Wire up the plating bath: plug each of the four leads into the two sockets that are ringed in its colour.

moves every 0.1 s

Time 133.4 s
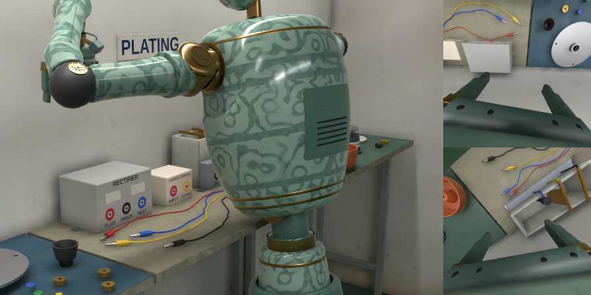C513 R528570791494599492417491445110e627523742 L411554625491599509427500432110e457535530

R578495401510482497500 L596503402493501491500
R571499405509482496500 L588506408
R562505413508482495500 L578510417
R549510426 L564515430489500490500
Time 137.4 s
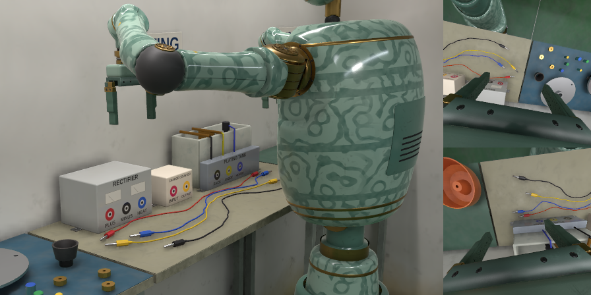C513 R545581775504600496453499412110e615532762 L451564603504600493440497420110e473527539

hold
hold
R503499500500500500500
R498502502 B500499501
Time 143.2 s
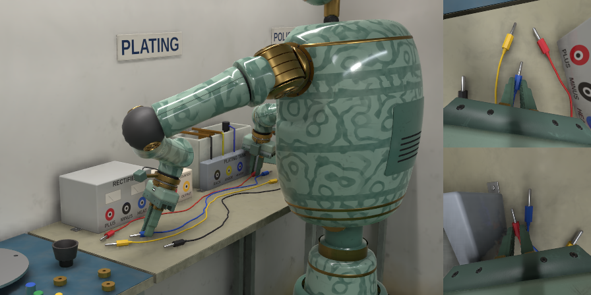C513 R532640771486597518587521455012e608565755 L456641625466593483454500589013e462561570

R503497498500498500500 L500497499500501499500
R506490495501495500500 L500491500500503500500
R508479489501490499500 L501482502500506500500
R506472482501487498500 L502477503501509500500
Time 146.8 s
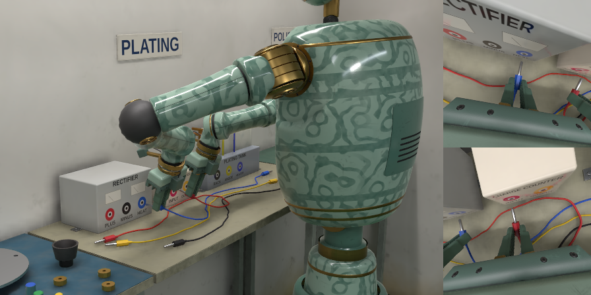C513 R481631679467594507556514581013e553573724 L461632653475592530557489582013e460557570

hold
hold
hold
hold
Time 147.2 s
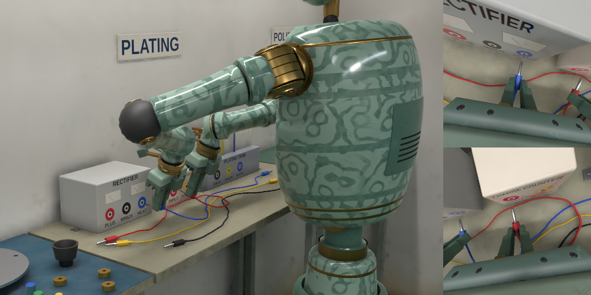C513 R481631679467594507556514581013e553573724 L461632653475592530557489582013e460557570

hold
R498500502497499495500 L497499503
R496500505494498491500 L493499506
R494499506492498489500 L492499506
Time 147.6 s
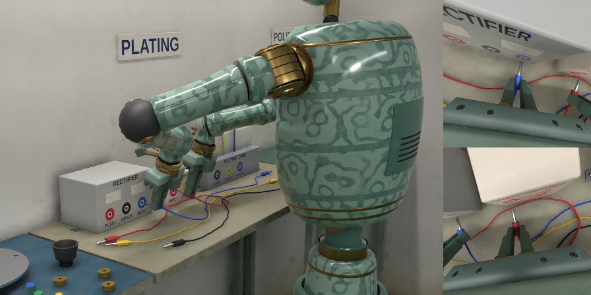C513 R480631681475597501556514582013e552571723 L459632654475592530557489582013e460557571

R494499506492498488500 L494499505
R493498506494499492500 L494499505
R493498506 L493500505
R492500506 L490500507
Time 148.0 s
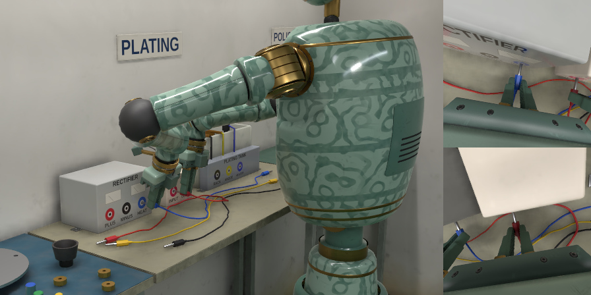C513 R477631683484599494556514582013e549569721 L456632656475592530557489582013e460557573

R490500507500500500500 L489501508
R489500509 L490500507
R489500509 L490500507
R489500509 L489500507
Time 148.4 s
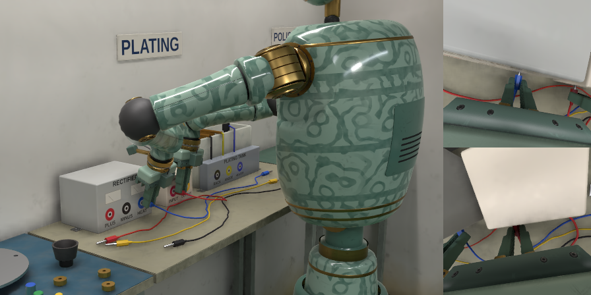C513 R473631685485599493556514581013e547568719 L453632659475592529557489582013e459557575

R488500510 L488500508
R491500508
hold
R495500505
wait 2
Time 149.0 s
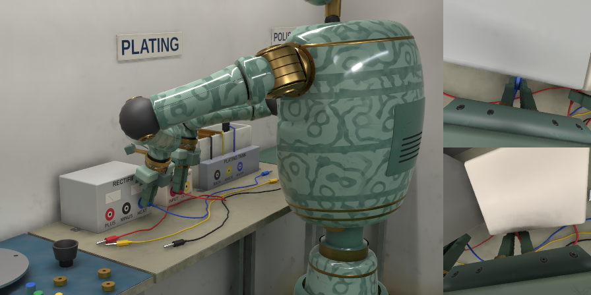C513 R471631686485599493556514581013e546568717 L452632659476592529557489582013e459557576

R499500502 L497500502
R501499499 L501500499
R502499499 L502500499
R502499499
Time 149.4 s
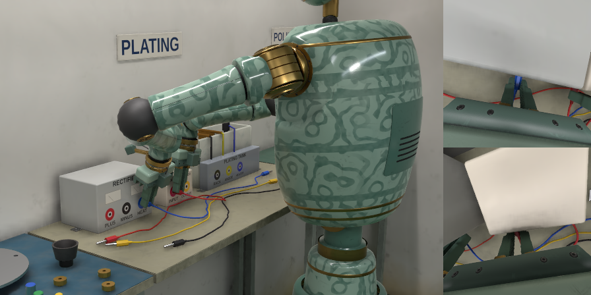C513 R471631686484599494556514581013e546568718 L452632659475592530557489582013e459557576

hold
hold
R501499500500500500517 L501500500500500500518
L500500500
R500499500
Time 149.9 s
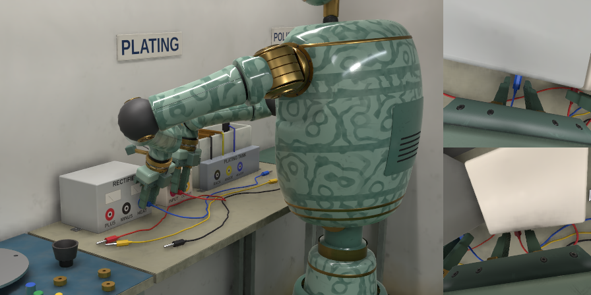C513 R471631686484599494556514581030e546568718 L452632659475592530557489582031e459557576

hold
hold
hold
hold
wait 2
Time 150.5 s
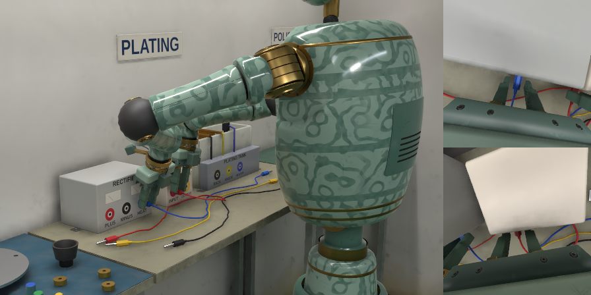C513 R471631686484599494556514581030e546568718 L452632659475592530557489582031e459557576

R503493498501504500500 L501496499500499500500
R506486497502508500500 L503492498499498501500
R512479499502514501500 L505487496499496501500
R520475504503521502500 L506484494500494500500
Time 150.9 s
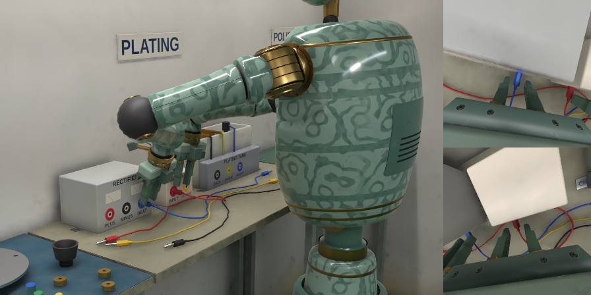C513 R475624686483598499568513572030e547566721 L453628658473592528553490584031e459556575

R530480516504525502500 L505481489499492500500
R537487528505526501500 L504480483499489501500
R540493536505525500500 L500483476498486501500
R541495537504525499500 L495487471498485501500
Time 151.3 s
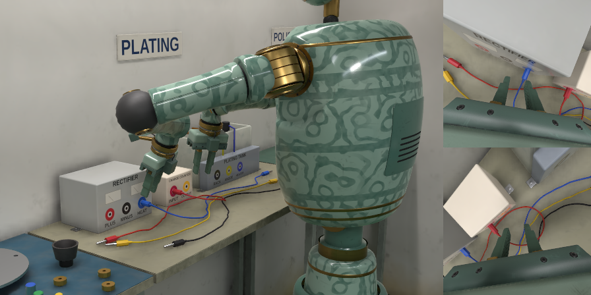C513 R490619698483598512590510543030e555562734 L454620650468592521538492592031e459552571

R542497537504525499500 L492492468498485501500
R542497538505525499500 L492494466498484500500
R542499539505526498500 L492497465498484500500
R542501538504526497500 L491499465498484501500
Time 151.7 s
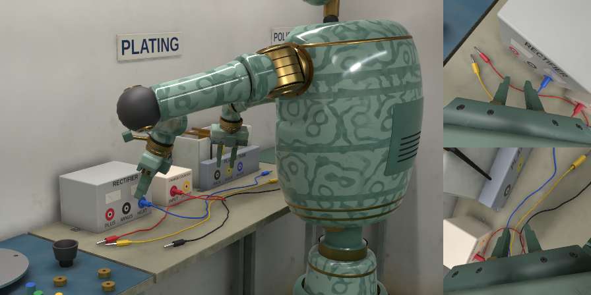C513 R508618714491597524599507507030e567558746 L450618635463592511515495599031e461549562

R542503538504526497500 L491502465498484500500
R542504538504526497500 L492505466498484500500
R542506538504526496500 L492508466497484500500
R542508538504525496500 L492509467497484500500
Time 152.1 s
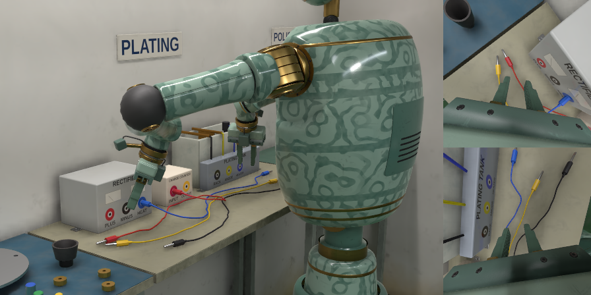C513 R526620730505595530595504470030e579554754 L447621621462593499491498600031e464547554

R541509538504525496500 L493510469498485500500
R541509536503525496500 L494511473499487500500
R537510533502523496500 L495512479499490500500
R531512528502520496500 L496513486499494500500
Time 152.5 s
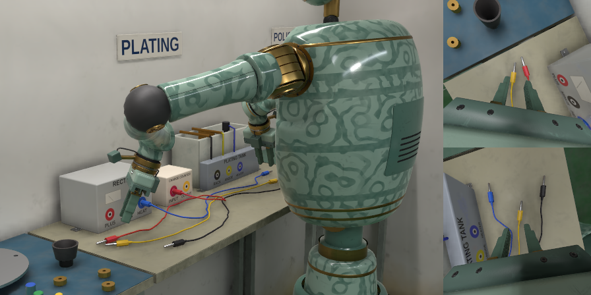C513 R542625745521593529579501439030e592552758 L444626610464593490474500596031e466547550

R520514518501513497500 L498511493499497500500
R511514509501506499500 L499509497
R504508503 L500505499
Le498497502
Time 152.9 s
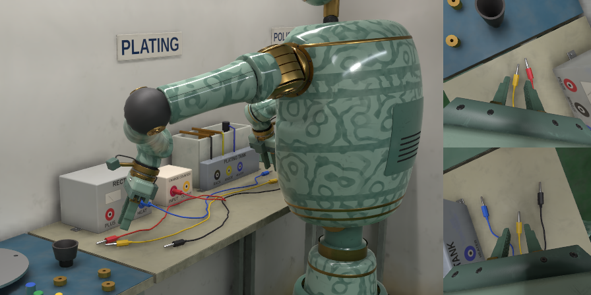C513 R546630749525593528574500432030e596554759 L443630609464593489472500596031e466548550

R500500500
hold
R500500500500501500500 L501500500500499500500
R500503500500504500500 L501504500
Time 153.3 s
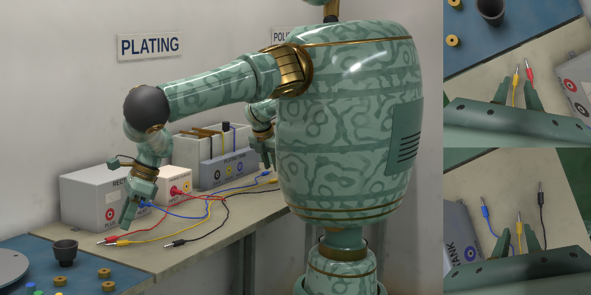C513 R546630749525593528573501431030e596554759 L444630609464593489471500596031e466547550

R500507500500507500500 L501509500500498500500
R501513499500511500500 L500515499500497500500
R501516499500513500500 L500519499500497500500
R501519499499510500500 L500519499
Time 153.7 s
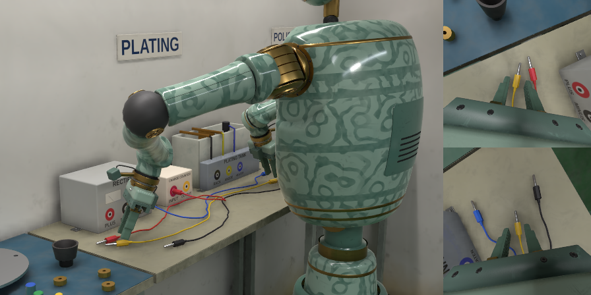C513 R546636749530593523561500421030e594556757 L443637609465593487468501595031e465550553

R500519500500505500500 L501516500
R500514500 L501511500
R501508500500500500500 L501506500
L500502500
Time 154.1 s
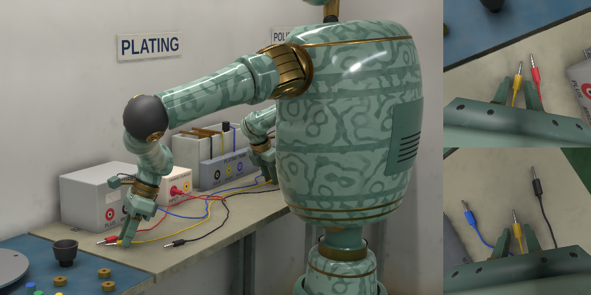C513 R546641749531593522559500419029e592560756 L444641609464593488468500595030e465552554

R500501500
hold
hold
R500501500500500500470 L500501500500500500470
hold
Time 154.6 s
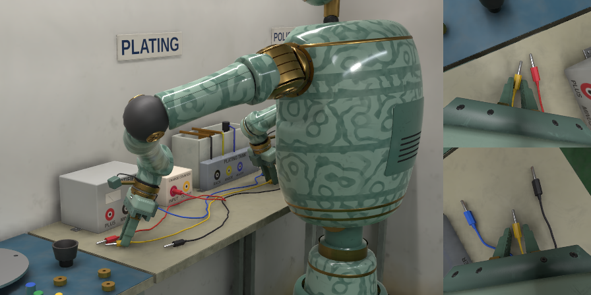C513 R546641749531593522559499419013e592560756 L443641609464593488468500595013e465552555

hold
hold
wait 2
R500495500500497501500 L501494499500502500500
R499489500500493501500 L501486500500504500500
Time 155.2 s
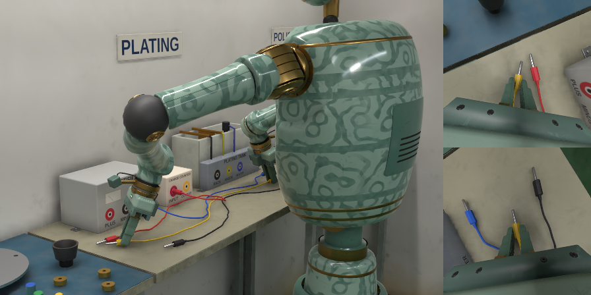C513 R546640749529593523561500421012e593559756 L444639609464593489470500595013e465552554

R498481500500488500500 L504475507500507500500
R497476499500483499500 L510470516500510500500
R494476497500478499500 L517475528500512500500
R492478496500475500500 L522482538500512500500
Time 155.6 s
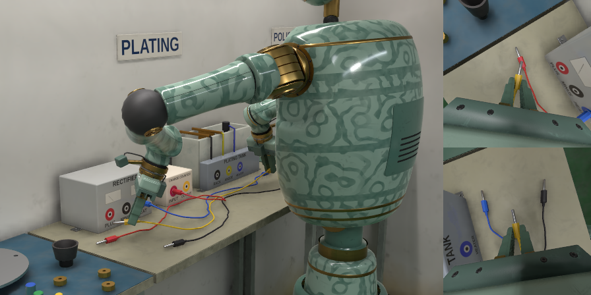C513 R544630748522593530581500441012e594555758 L449629618462593494485500599013e465549554

R489481495500474500500 L525486543500511500500
R488484495500474500500 L526487544500511500500
R488486494501475500500 L527488544500512500500e488506540
R489488494500475500500 L527489545500512500500
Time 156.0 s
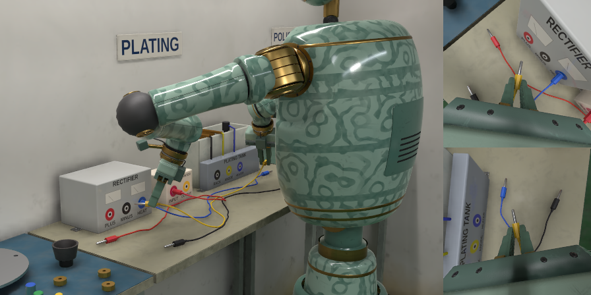C513 R539624745509593537597500476012e595553759 L460623636462592501502500600013e459553568

R489491494500474500500 L528491545500512500500
R489493494500474500500 L528493544500512500500
R489496493500474500500 L528495544500512500500
R490498493500474500500 L528498544500512499500
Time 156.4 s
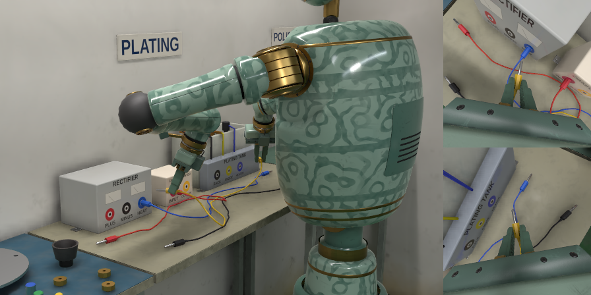C513 R534621743495593537599500515012e597553759 L472621656463593507520501598013e457556588

R490501493500474500500 L529501544500513499500
R490503493500474500500 L529502544501513500500
R491505493500474500500 L530504543501513500500
R491506493500474500500 L529506542501513500500
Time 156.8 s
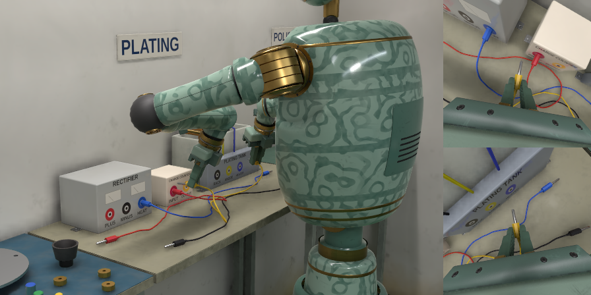C513 R530623740481593533586499551012e600555759 L484622674465593514538501592013e461559608

R491509494500474500500 L526509540501513500500
R490512496500475500500 L521512536500512500500
R489516499500477500500 L512516530500511500500
R488517503500481501500 L504518524501509500500
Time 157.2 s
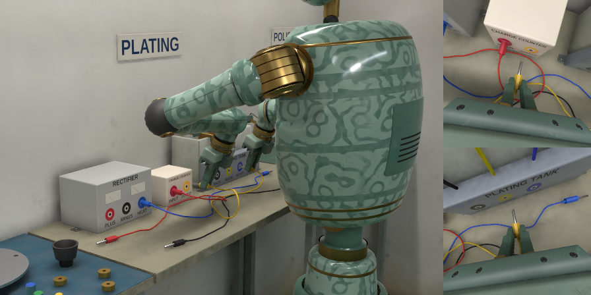C513 R525629739471593524563499578012e602557758 L492628689468593519553501585013e468564621

R488514505500488501500 L496515518501506500500
R489508506500495500500 L492509512
R494503503 L494504505
L498501501
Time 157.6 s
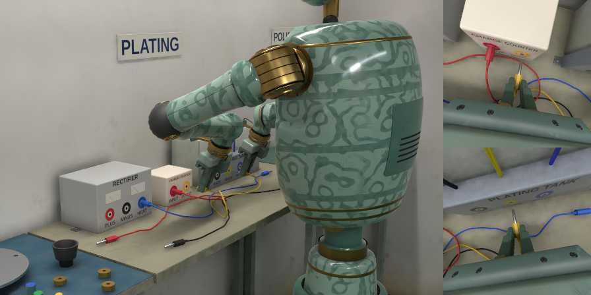C513 R521632741469593522557500582012e601558758 L490632694468593521556500583013e470566623

hold
hold
hold
hold
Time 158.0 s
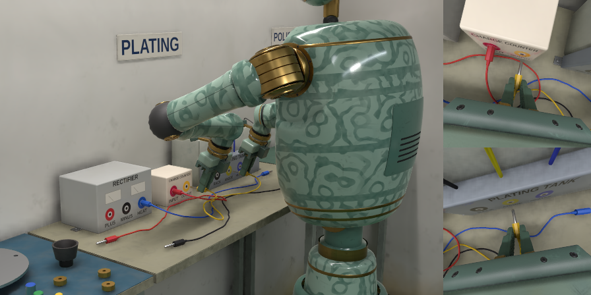C513 R521632741469593522557500582012e601558758 L490632694468593521556500583013e470566623

hold
R500499500
hold
hold
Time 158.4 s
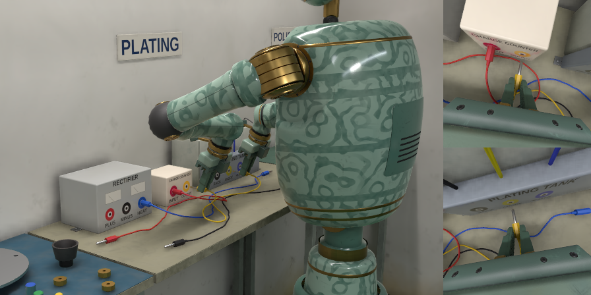C513 R521632741469593522557500582012e601558758 L490632694468592521556500583013e470566623

hold
R496499502 L495499501500501499500
R491499504 L491499502
R490499505 L490499503
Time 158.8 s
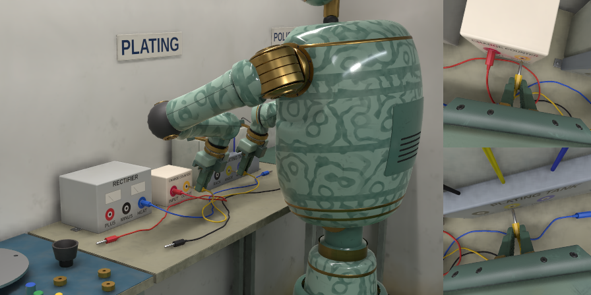C513 R519632742469593522557500582012e599558758 L487632694469593521557500582013e469566622

R492499506 L492500504
R492499506 L492499505
R490499507 L490499506
R489499508 L488499507
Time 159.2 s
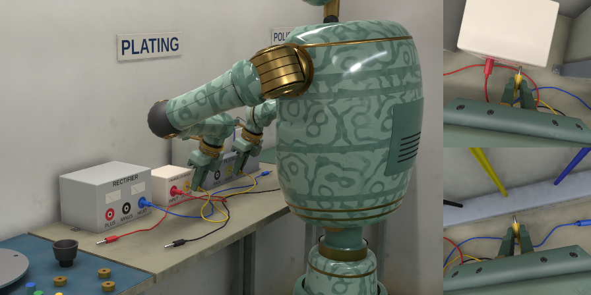C513 R515632745470593521557500582012e597558757 L484632697470593521558500582013e469565622

R489499508 L489499507
R488499508 L488499507
R487499509 L487499507
L487499507
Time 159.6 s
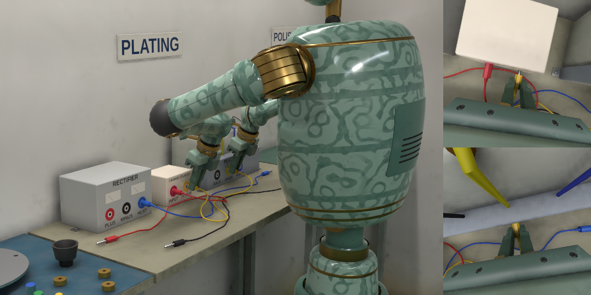C513 R513632747470593521557500582012e594558757 L482632698471593521557500582013e469565623

R492499506
R493499505
hold
L487499507
L485500509
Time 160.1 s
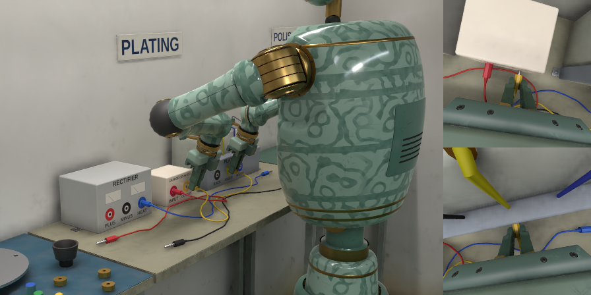C513 R512632747470593521557500582012e593558757 L482632698471593520557500582013e469565623

L483500510
L481500511
L480500512
L481500511
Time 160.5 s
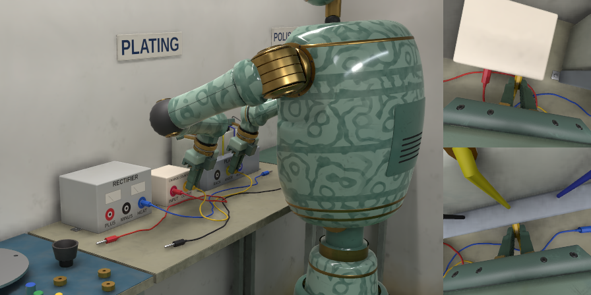C513 R512632747470593521557500582012e594558757 L480632699472594520557500582013e469565624

hold
L487499507
hold
R494499505 L488499506
R497499502 L494499503
R501499500 L499500500
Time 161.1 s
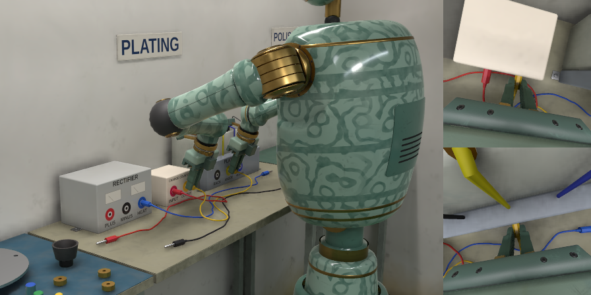C513 R512632747470593521557500582012e594558757 L480632699471594520557500582013e469565624

R502499499 L501500499
R501499499500500501500
hold
hold
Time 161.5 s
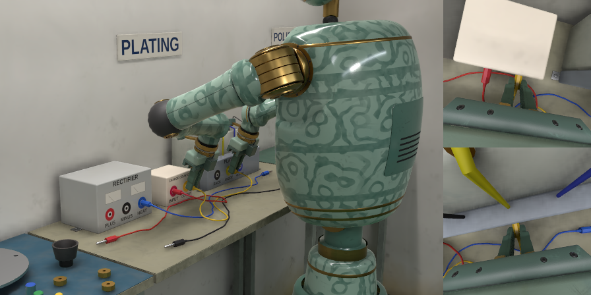C513 R512632747469593521557500582012e595558757 L480632699470593521557500582013e469565623

R500499500500500500517 L500499500501500501517
L499499500
hold
hold
